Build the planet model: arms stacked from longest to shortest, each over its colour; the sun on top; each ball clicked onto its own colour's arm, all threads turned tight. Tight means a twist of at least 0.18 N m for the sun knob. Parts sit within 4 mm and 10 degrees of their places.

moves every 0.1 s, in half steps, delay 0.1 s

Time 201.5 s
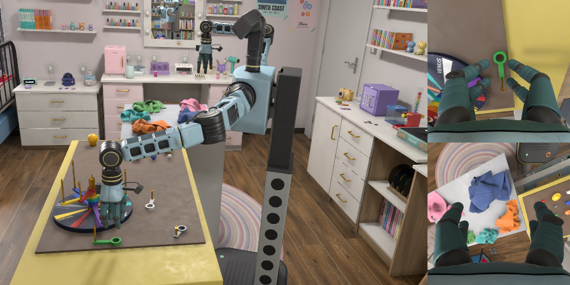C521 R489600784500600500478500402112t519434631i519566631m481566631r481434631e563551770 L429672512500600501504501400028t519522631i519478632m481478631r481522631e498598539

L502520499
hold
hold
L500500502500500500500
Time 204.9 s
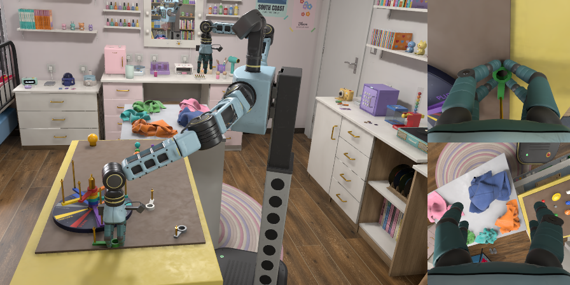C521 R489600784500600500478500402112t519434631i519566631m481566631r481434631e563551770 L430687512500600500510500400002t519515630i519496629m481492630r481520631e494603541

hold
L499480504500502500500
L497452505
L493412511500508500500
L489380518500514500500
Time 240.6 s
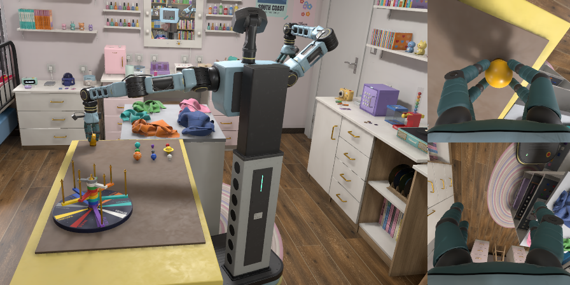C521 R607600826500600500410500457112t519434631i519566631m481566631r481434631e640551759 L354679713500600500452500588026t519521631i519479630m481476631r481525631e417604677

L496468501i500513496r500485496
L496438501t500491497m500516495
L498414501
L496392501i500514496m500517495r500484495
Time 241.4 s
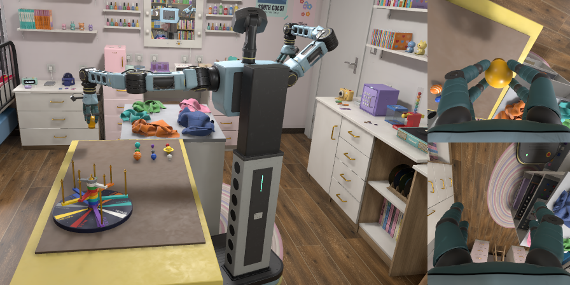C521 R607600826500600500410500457112t519434631i519566631m481566631r481434631e640551759 L354651713499600500452500588025t519520630i519479630m481476631r481524630e417597672

L498444501
L498470501
hold
hold
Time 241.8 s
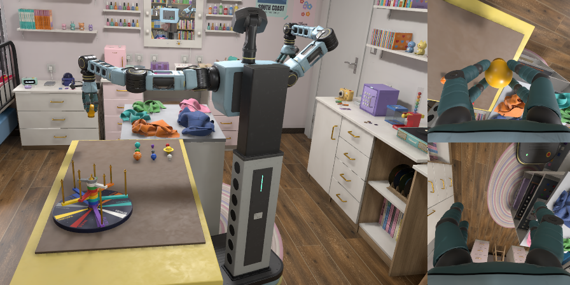C521 R607600826500600500410500457112t519434631i519566631m481566631r481434631e640551759 L354640712500600500452500588025t519520630i519479630m481476631r481524630e417596673

L495504503
hold
B499500501
L496504501 B491503511
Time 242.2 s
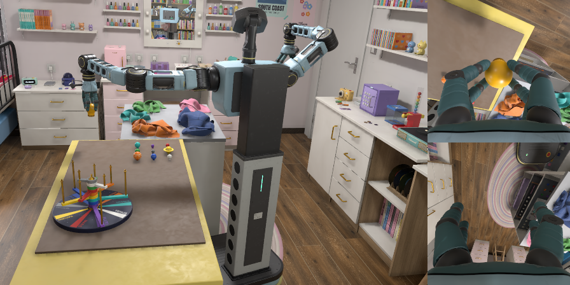C521 R607600826500600500410500457112t519434631i519566631m481566631r481434631e640551759 L354640713500600500452500588025t519520630i519479630m481476631r481524630e417596673

B476508528
B462512546
B454514554
B455514553
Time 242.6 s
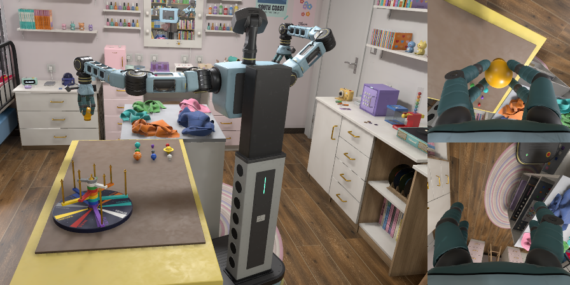C521 R596600820500600500414500449112t519434631i519566631m481566631r481434631e634551755 L355640683500600499444500583025t519520630i519479630m481476631r481524630e423596644

B464511542
B480506524
B490504513
B486508520
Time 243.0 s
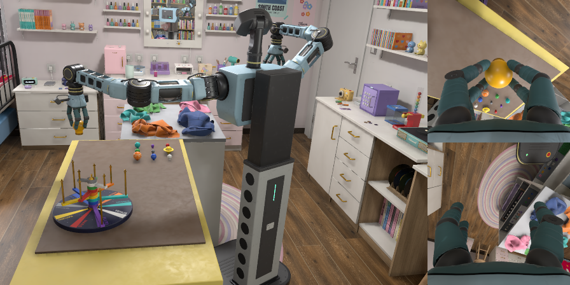C521 R585599809500600501420500440112t519434631i519566631m481566631r481434631e629551753 L360641648500600501435499576025t519520630i519479630m481476631r481524630e429596624

L497502503498500500500 B473516538
B461521551
B458523554
B463520547
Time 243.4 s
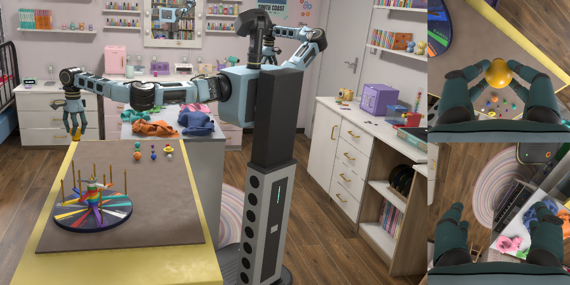C521 R571600800500600500427500431112t519434631i519566631m481566631r481434631e622551746 L366641613500600499427501568025t519520630i519479630m481476631r481524630e440596591

B476513532
B491505512
hold
hold
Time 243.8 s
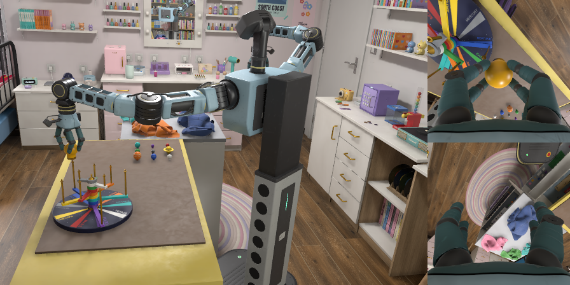C521 R561600791501600500433501426112t519434631i519566631m481566631r481434631e619551743 L371642589500600500422500562025t519520630i519479630m481476631r481524630e446596578

hold
hold
hold
hold
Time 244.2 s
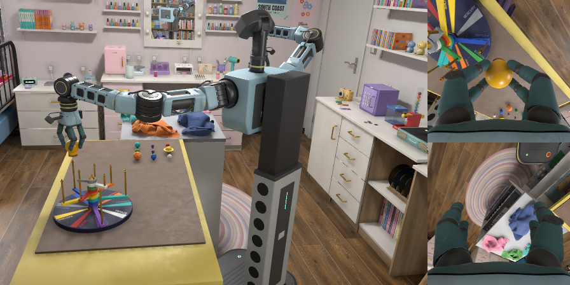C521 R563599791500600500433500426112t519434631i519566631m481566631r481434631e620551743 L372641590500600500422500562025t519520630i519479630m481476631r481524630e446595577

L498500510
hold
hold
hold
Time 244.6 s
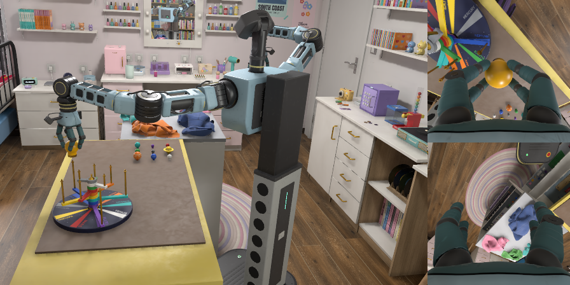C521 R563600792500600500433500426112t519434631i519566631m481566631r481434631e620551743 L372641590500600499422501563025t519520630i519479630m481476631r481524630e446595578

hold
L501500502500488500500
L504496499500472500500
L510494494500448500500
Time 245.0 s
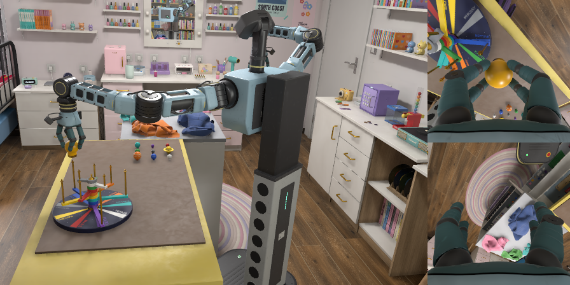C521 R563600792500600500433500426112t519434631i519566631m481566631r481434631e619551743 L372641590500600500420500559025t519520630i519479630m481476631r481524630e446595577

L513492489500430500500t500490498
L516492488498418500500
L516490486498410500500
L516490486500408500500
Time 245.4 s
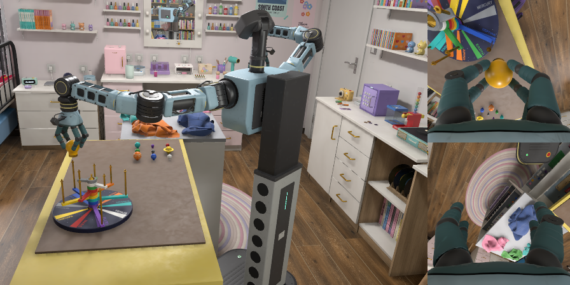C521 R563600791500600500433500426112t519434631i519566631m481566631r481434631e619551743 L374639588500600499402500521025t519520631i519479630m481477631r481524631e448594575

L517488484500406500500
L517488484500406500500
L517490482500406500500
L519492482500406500500
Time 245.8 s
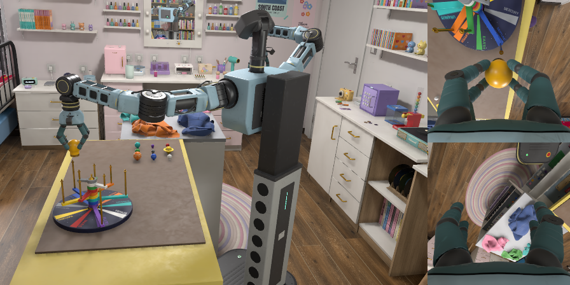C521 R563600792500600500433500426112t519434631i519566631m481566631r481434631e619551743 L377637584500600499406500465025t519520631i519479630m481477631r481524631e451593571

L519494482500406500500
L519496482500406500500
L520500480498406500500
L522500479500406498500
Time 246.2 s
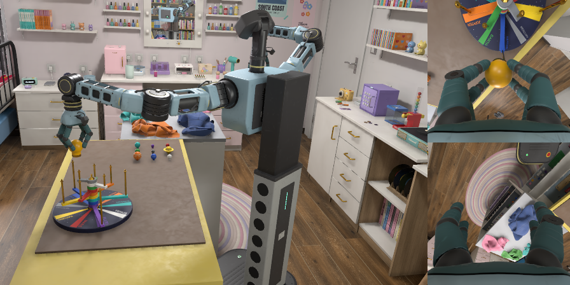C521 R563600792500600500433500426112t519434631i519566631m481566631r481434631e619551743 L380636580500600499441500419025t519520631i519479630m481477631r481524631e455591568

L522502477500406498500
L523502475500406500500e526492480
L525502474500406500500e524496479
L528500472500406500500
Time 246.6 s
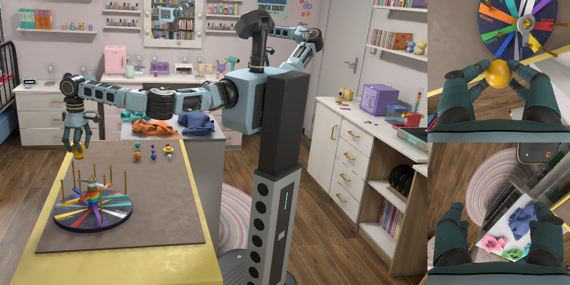C521 R563600792500600500433500426112t519434631i519566631m481566631r481434631e619551743 L384637576500600500494500400025t519520631i519479630m481477631r481524631e459589564

L531502469500406500500
L534502463500406500500
L537502460500406500500
L544506451500410498500
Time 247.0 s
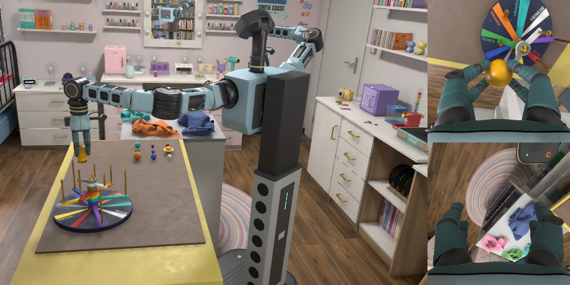C521 R563600792500600500433500426112t519434631i519566631m481566631r481434631e619551743 L389637569500600500550500413025t519520631i519479630m481477631r481524631e466586560

L549510447500416498500
L546512450500434500500
L537514460500454500500
L522510477500476500500
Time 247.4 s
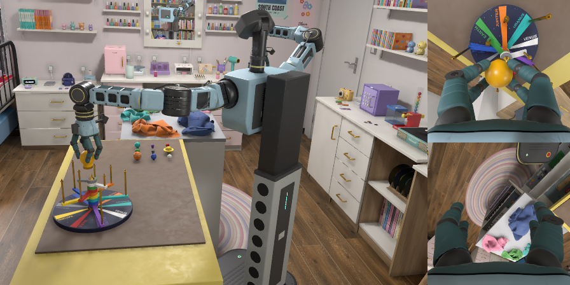C521 R563600791500600500433500426112t519434631i519566631m481566631r481434631e619551743 L397639560500600500584500446025t519520631i519479630m481477631r481524631e474583556

L511508488500488498500
hold
Lt500490496i500516495m500521492r500480493
hold
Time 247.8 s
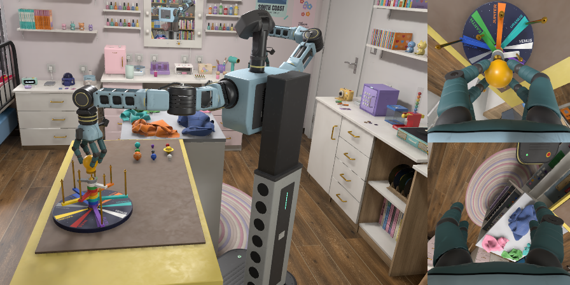C521 R563600792500600500433500426112t519434631i519566631m481566631r481434631e619551743 L399640557501600501588500453025t519520631i519479630m481477631r481524631e475583556

hold
hold
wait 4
L503498505
L504496507e507506498
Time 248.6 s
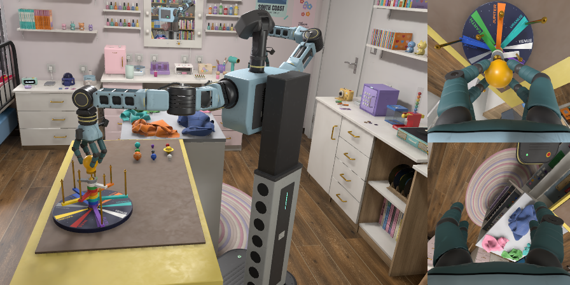C521 R563600792500600500433500426112t519434631i519566631m481566631r481434631e619551743 L399640557501600501588500453025t519520630i519479630m481477631r481524631e475583556

L504496507e507506498
Le502506499
hold
hold
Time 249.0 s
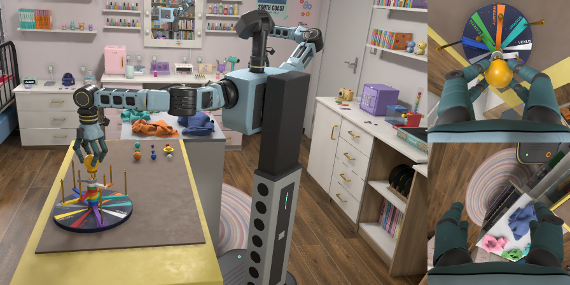C521 R563600792500600500433500426112t519434631i519566631m481566631r481434631e619551743 L400639558501600501588500453025t519520630i519479630m481477631r481524631e476583555

L497508505498500501500
L496518507
L496522507498500501500
L497520505
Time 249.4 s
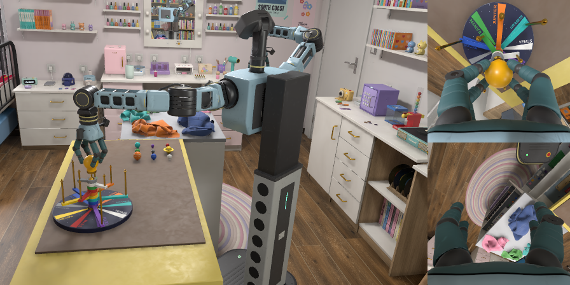C521 R563600792500600500433500426112t519434631i519566631m481566631r481434631e619551743 L400641558500600500588500453025t519520630i519479630m481477631r481524631e476583556

L499518506
L501516504
L501514504
L499512504
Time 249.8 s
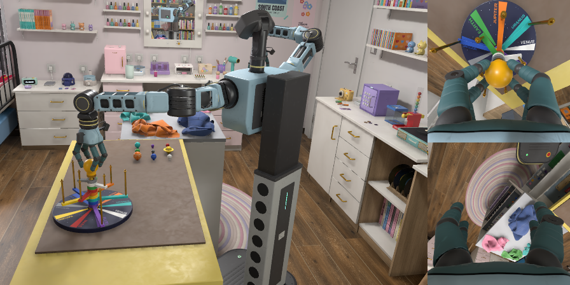C521 R563600792500600500433500426112t519434631i519566631m481566631r481434631e619551743 L399645558500600500588500453025t519520630i519479630m481477631r481524631e475584556

L499510504
hold
hold
hold
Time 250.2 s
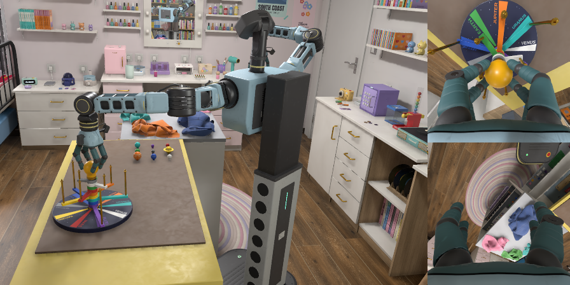C521 R563600792500600500433500426112t519434631i519566631m481566631r481434631e619551743 L399646558500600500588500453025t519520630i519479630m481477631r481524630e475584556

L500502502500544500500
L500502502500590500500e500510498
L500502502498622500500
L500502502498630500500
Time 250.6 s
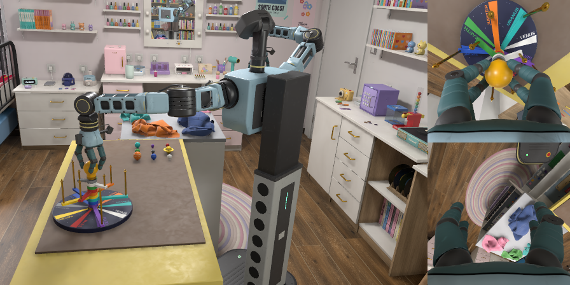C521 R563600792500600500433500426112t519434631i519566631m481566631r481434631e619551743 L399646558500600500561500421025t519520630i519479630m481477631r481524630e475585555

L499502504498632500500
L499502504499632498500e498508500
L499502504499634498500
L499502504499632498500
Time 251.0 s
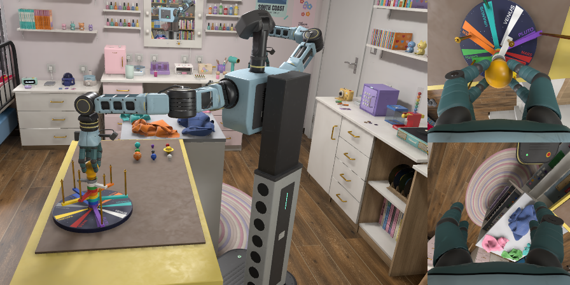C521 R563600791500600500433500426112t519434631i519566631m481566631r481434631e619551743 L399646558500600499486499401025t519520630i519479630m481477630r481524630e475585555

L499502506498632500500t499490497i501516495m501520493r501480493
L499502506498632500500e502506499
L499502506498634500500
L499502506498634500500
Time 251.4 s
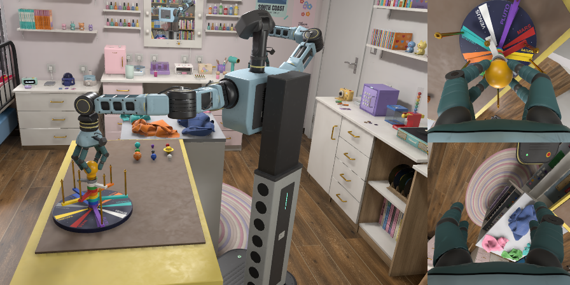C521 R563600791500600500433500426112t519434631i519566631m481566631r481434631e619551743 L399646558499600499419499442025t519521630i519480630m481477630r481524630e476586555

L500500508499632498500e502510499
L500500508499632498500
L500500508499632498500
L502500509500632500500
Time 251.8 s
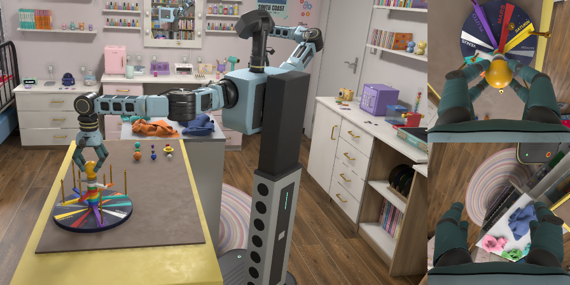C521 R563600791500600500433500426112t519434631i519566631m481566631r481434631e619551743 L399646558500600499402500519025t519521630i519479630m481477630r481524630e475587555

L502500509500632500500e502504499
L502500507500634500500e500512498
L502500507498634500500
L502500507498632500500
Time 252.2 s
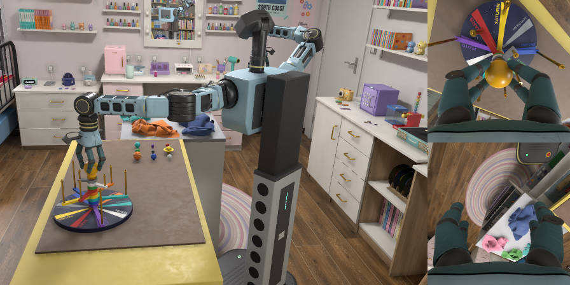C521 R563600792500600500433500426112t519434631i519566631m481566631r481434631e619551743 L399646558499600499446500584025t519521630i519479631m481477630r481524630e476588555

L503500505498632500500
L503500505498632500500e498506500
L505500505498632500500
L503500503499632498500
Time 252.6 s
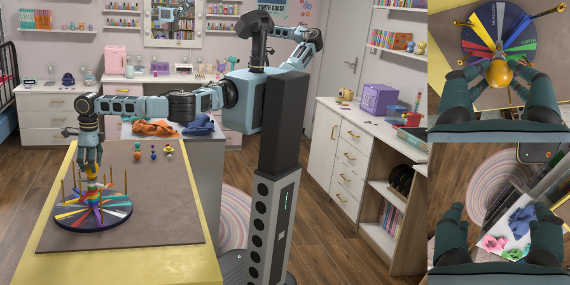C521 R563600792500600500433500426112t519434631i519566631m481566631r481434631e619551743 L399646558499600499523501597025t519520630i519479631m481477631r481524630e476588555

L503500503500632498500
L503500503500632498500i501516494m501520493r501480493e500508500
L503500503500632500500i501516494m501520493r501480493
L504500501498624500500i501516494m501520493r501480493
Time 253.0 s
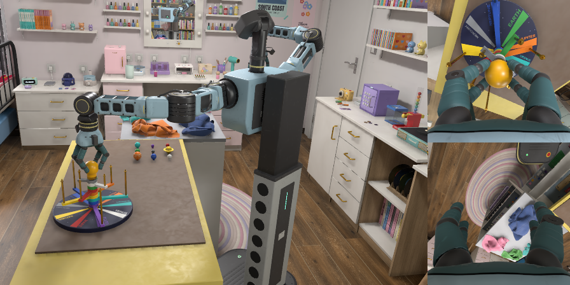C521 R563600792500600500433500426112t519434631i519566631m481566631r481434631e619551743 L399646559499600500586501551025t519520630i519479631m481477631r481524630e476589555

L502500500498588500500i501516494m501520493r501480493
L502500500i501516494m501520493r501480493
L502500500500514500500i501516494m501520493r501480493
Li501516494m501520493r501480493
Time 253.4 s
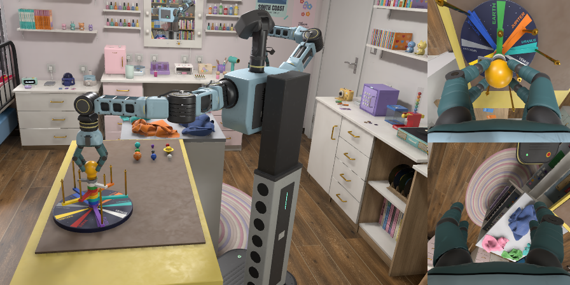C521 R563600792500600500433500426112t519434631i519566631m481566631r481434631e619551743 L399646559499600500599501514025t519520630i519479631m481477631r481524630e476588555

Li501516494m501520493r501480493
L501500502500500500500i501516494m501520493r501480493
Li501516494m501520493r501480493
Li501516494m501520493r501480493
Li501516494m501520493r501480493
Lt499492498i501514496m501517495r501483495
Lt500497499i500506498m500507498r500493498
Lt500501500i500499500m500499500r500501500
Lt500503500i500497500m500497500r500503500
Lt500504500i500496500m500496500r500504500
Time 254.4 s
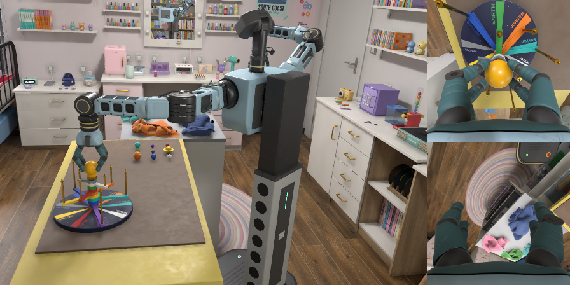C521 R563600792500600500433500426112t519434631i519566631m481566631r481434631e619551743 L399646559499600500599501513028t519522630i519477631m481475631r481525630e476588555

hold
Lt500502500r500501500
Lm500501500r500499500
L499500504m500501500
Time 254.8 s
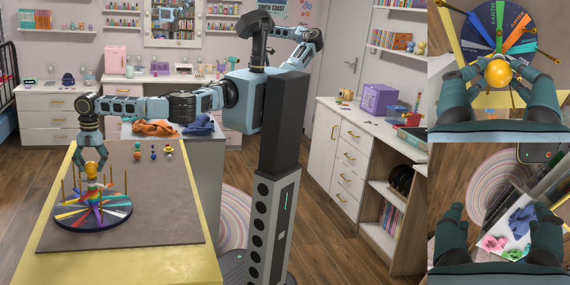C521 R563600792500600500433500426112t519434631i519566631m481566631r481434631e619551743 L399646558499600500599501514035t519525630i519474631m481472631r481527630e476588555

hold
L500502502500496498500
L502502500500462498500t500502500i500498500
L501500502500420498500m500499500r500501500
L501500502500386500500t500502500
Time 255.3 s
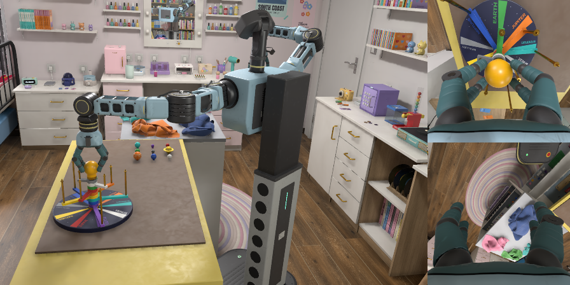C521 R563600792500600500433500426112t519434631i519566631m481566631r481434631e619551743 L399646558500600500594500533038t519527630i519473631m481473631r481527630e475588555

L499500504500372500500e500502500
L500500502500368500500i500499500
L499500504500368500500
L501500504500368500500
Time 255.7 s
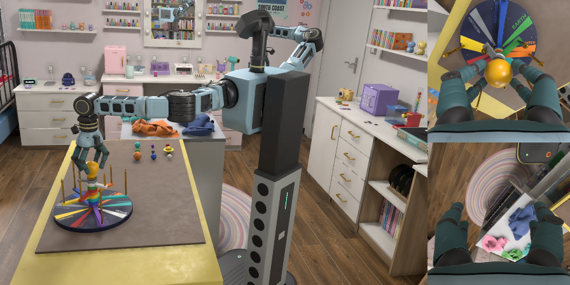C521 R563600792500600500433500426112t519434631i519566631m481566631r481434631e619551743 L399646558500600501543499590040t519528630i519472631m481472631r481528630e475587555

L501500504500370500500e500498500
L501500502500368500500t500501500
L501500502500368500500
L501500504498368500500e500500500
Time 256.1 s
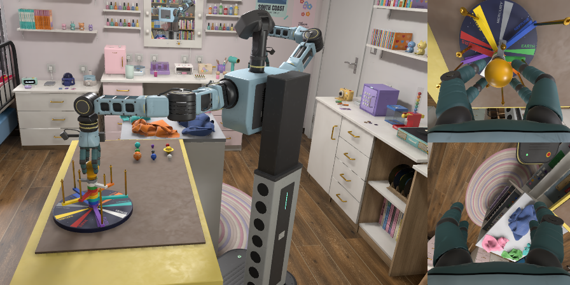C521 R563600792500600500433500426112t519434631i519566631m481566631r481434631e619551743 L399646558500600501465499594040t519528630i519472631m481472631r481528630e476586555

L499500504498370500500
L499500506500370500500
L499500504500368500500
L501500504500368500500e496500501
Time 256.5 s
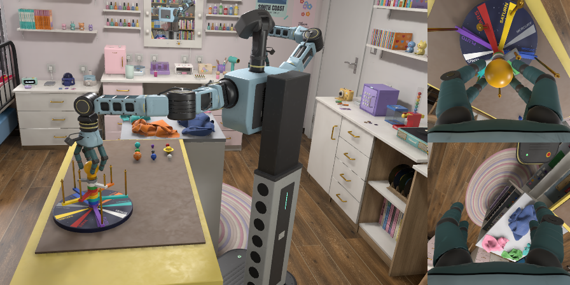C521 R563600792500600500433500426112t519434631i519566631m481566631r481434631e619551743 L399646558500600500408500540041t519528630i519472631m481472631r481528630e475586555

L501500502500368500500
L501500502500368500500
L500500502500368500500
L499500504500368500500e498498501
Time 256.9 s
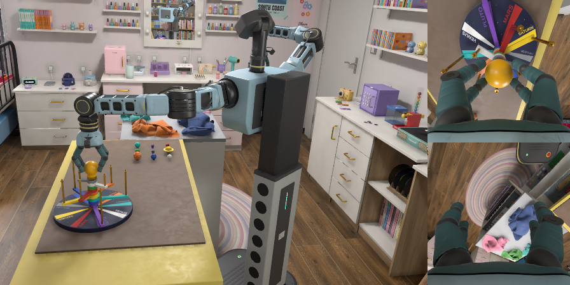C521 R563600792500600500433500426112t519434631i519566631m481566631r481434631e619551743 L399646558500600500408500461041t519528630i519472631m481472631r481528630e475585555

L501500504500368498500
L501500504500368498500
L501500504500368498500e498500501
L499500504500370500500
